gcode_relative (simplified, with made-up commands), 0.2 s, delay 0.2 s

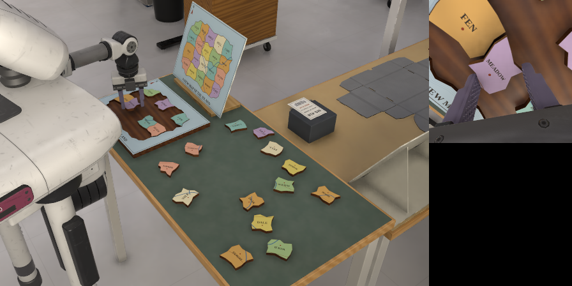R 696 357 41, 0 0 -100, 80 -60 0, 53. Base. Camera -172 -760 973, 59 51 -62, 65 -76 -1

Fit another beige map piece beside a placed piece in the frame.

G91 G1 X0.0 Y0.0 Z-1.2 A0.0 B0.0 C0.0 S43.5
